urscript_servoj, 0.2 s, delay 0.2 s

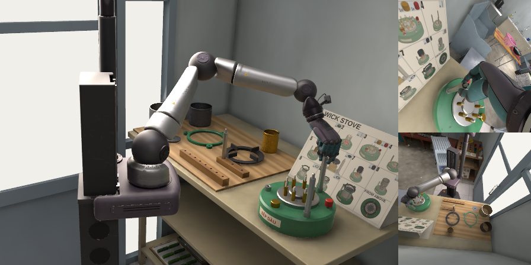R joints -44 53 -73 79 26 55 45, 637 -48 194, 0 2 -100, 46 -89 -2, 4, tips 15 33 124, 16 60 125, 7 44 64, -10 41 57, -21 40 52. Torso joints 616. Base. Camera -98 -1204 776, 23 90 -37, 97 -22 6
servoj([-0.7741, 0.9164, -1.2664, 1.3856, 0.4451, 0.9597, 0.7879])
rq_move(245)
set_thumb([0.015, 0.033, 0.124])
set_index([0.016, 0.060, 0.125])
set_middle([0.007, 0.044, 0.064])
set_ring([-0.010, 0.041, 0.057])
set_little([-0.021, 0.040, 0.052])
set_torso([0.616])
set_base([0.000, 0.000, 0.0000])

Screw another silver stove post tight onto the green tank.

servoj([-0.5571, 1.1745, -1.3729, 0.8990, 0.4984, 1.6980, 1.5790])
rq_move(255)
set_thumb([0.017, 0.054, 0.117])
set_index([0.019, 0.041, 0.117])
set_middle([0.007, 0.045, 0.062])
set_ring([-0.010, 0.043, 0.056])
set_little([-0.021, 0.042, 0.051])
